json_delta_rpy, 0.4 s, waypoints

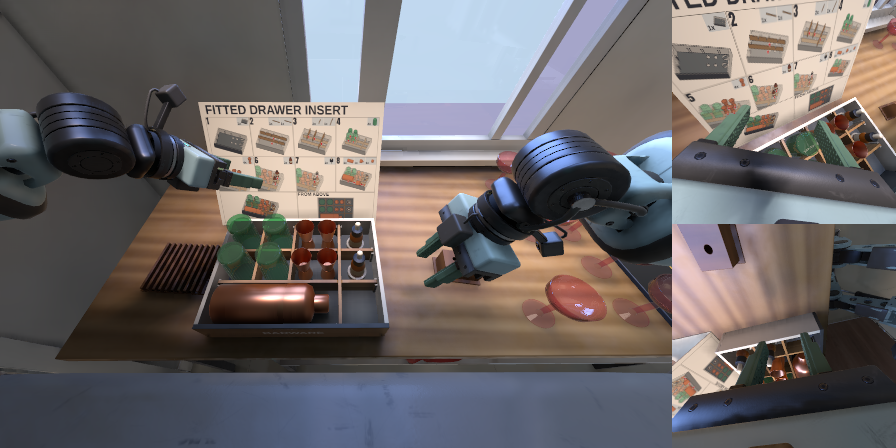R 372 -159 148, 0 34 -94, -100 0 0, 45. L 548 192 206, 57 -44 -70, -60 -80 1, 90. Base. Head 0 52. Camera 193 0 493, 62 0 -79, 0 -100 0

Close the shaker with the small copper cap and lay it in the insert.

{"right": {"position": {"x": 4.6, "y": -27.2, "z": 5.8}, "rotation": {"roll": 0.0, "pitch": -0.1, "yaw": 0.0}}, "left": {"position": {"x": 0.1, "y": -0.2, "z": 0.4}}, "base": {"forward": 0.0, "left": 0.1, "turn_left": 0.0}}
